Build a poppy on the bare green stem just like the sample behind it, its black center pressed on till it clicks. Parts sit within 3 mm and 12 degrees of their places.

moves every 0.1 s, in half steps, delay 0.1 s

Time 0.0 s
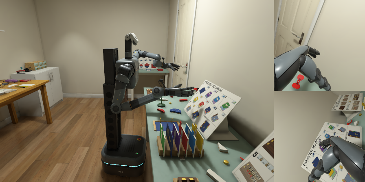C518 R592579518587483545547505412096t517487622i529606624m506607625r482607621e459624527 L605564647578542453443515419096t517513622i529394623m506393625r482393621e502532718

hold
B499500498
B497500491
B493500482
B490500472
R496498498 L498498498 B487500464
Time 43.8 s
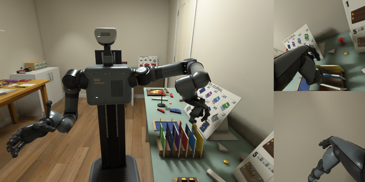C518 R411579362568483429428505430096t517487622i529606623m506607625r482607621e382624492 L573590411499600500415499448016t517476607i526431609m506456575r487460566e579534480

hold
hold
L504520498500504500500
L514536499502508500500
L530540494504518498500
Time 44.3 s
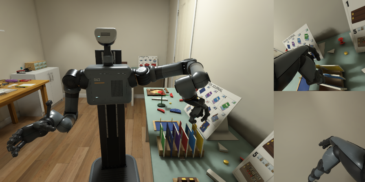C518 R411579362568483429428505430096t517487622i529606623m506607625r482607621e382624492 L573593411499600500413499450016t517476607i526431609m506456575r487460566e580535481

L547534487504528496500
L555526486506534496500
L557520488506534498500
L557518488506534498500
L557514486504536496500
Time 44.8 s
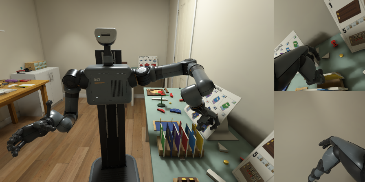C518 R411579362568483429428505430096t517487622i529606623m506607625r482607621e382624492 L587601408502600506403503475016t517476607i526431609m506456575r487460566e580535484

L557514486504536496500
L555514488506534496500
L555512488506534496500
L557512488504534496500
L557512488504534498500
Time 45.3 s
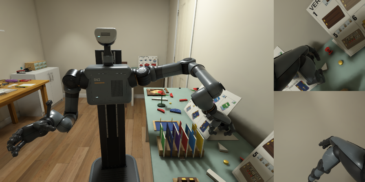C518 R411579362568483429428505430096t517487622i529606623m506607625r482607621e382624492 L602605404508599511401507508016t517476607i526431609m506456575r487460566e580534488

L557512488506536498500
L555514488506536496500
L555514486504534496500
L555514486504534498500
L555514488504534498500
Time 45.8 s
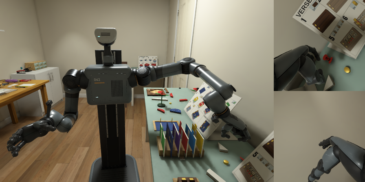C518 R411579362568483429428505430096t517487622i529606623m506607625r482607621e382624492 L618608401514598514409508540016t517476607i526431609m506456575r487460566e580535489

L555516488504534496500
L557520488504536496500
L555526486506536498500
L551534488506532498500
L535538490502522498500
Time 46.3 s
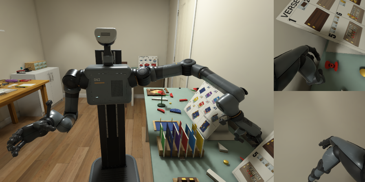C518 R411579362568483429428505430096t517487622i529606623m506607625r482607621e382624492 L633614397521597514426506567016t517476607i526431609m506456575r487460566e581539487

L516536497
L504520500
hold
hold
hold
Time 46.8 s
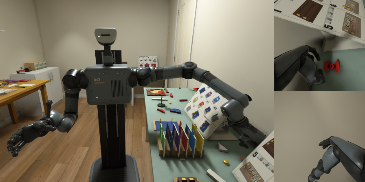C518 R411579362568483429428505430096t517487622i529606623m506607625r482607621e382624492 L636620397522597513431506572016t517476607i526431609m506456575r487460566e581541485

L498514498
L494528494
L491548491
L491558489
L494548494
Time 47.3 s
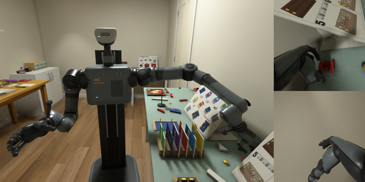C518 R411579362568483429428505431096t517487622i529606623m506607625r482607621e382624492 L635631395522597513431506572016t517476607i526431609m506456575r487460566e581545482

L498530498
L498514500e499500492
L498508500
L500504500
hold
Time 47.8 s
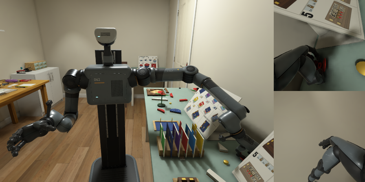C518 R411579362568483429428505430096t517487622i529606623m506607625r482607621e382624492 L635634395522597513431506572016t517476607i526432609m506456575r487460566e581547480

hold
L498502502t500495500i500505500
L498502504
L498502504
Li500504500
Lt500499500i500504500
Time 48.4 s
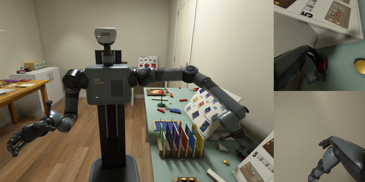C518 R411579362568483429428505431096t517487622i529606623m506607625r482607621e382624492 L634634395522597513431506572008t517471607i525437608m506456575r487460566e581546480

L500502500t500498500i500504500
Lt500497501i500504501
Lt500501500i500501500
Lt501498499i500502499m500500498r500500498
Lt501495497i500504497m500500497r500500497
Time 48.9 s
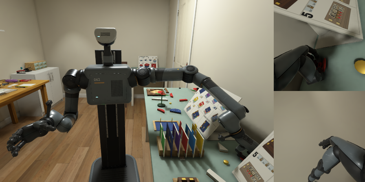C518 R411579362568483429428505430096t517487622i529606623m506607625r482607621e382624492 L634634395522597513431506572006t517471607i525440608m506456574r487460566e581546480

Lm500500497r500500497
Lt501494498i500506498m500500497r500500497
L500498500m500500497r500500497
L500480500m500500497r500500497
L498456500498500500500m500500497r500500497
